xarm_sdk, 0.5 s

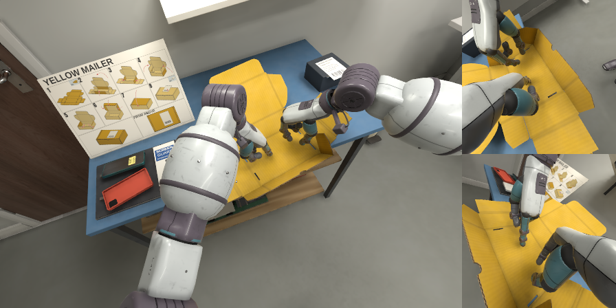R 744 -67 826, -2 -2 -100, 75 66 -3, 11, tips 22 33 152, 24 75 153, 8 54 92. L 730 127 823, -7 43 -90, -16 89 44, 0, tips 37 -102 108, 26 -168 130, 8 -54 93. Base. Camera 377 206 1426, 55 -8 -83, -33 -94 -12
right.set_servo_cartesian([744.1, -67.1, 826.3, -178.5, -0.1, 131.7])
right.set_gripper_position(76)
right.move_thumb(21.9, 33.4, 152.2)
right.move_index(24.0, 74.7, 153.3)
right.move_middle(8.5, 54.3, 92.1)
left.set_servo_cartesian([729.8, 126.9, 822.9, 154.1, 0.5, -170.1])
left.set_gripper_position(0)
left.move_thumb(36.8, -102.1, 107.6)
left.move_index(25.5, -167.9, 129.6)
left.move_middle(8.1, -54.4, 93.2)
base.move(0.0, 0.0, 0.0)

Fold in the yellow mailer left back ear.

right.set_servo_cartesian([744.1, -67.1, 801.7, -179.0, 0.0, 131.1])
right.set_gripper_position(94)
right.move_thumb(20.9, 34.4, 153.2)
right.move_index(23.1, 81.6, 154.5)
right.move_middle(8.5, 54.3, 93.1)
left.set_servo_cartesian([726.5, 128.6, 814.1, 150.7, -0.1, -170.9])
left.move_thumb(36.3, -102.2, 108.0)
left.move_index(31.5, -163.8, 133.6)
left.move_middle(8.1, -54.4, 93.1)
base.move(0.0, -0.1, 0.0)
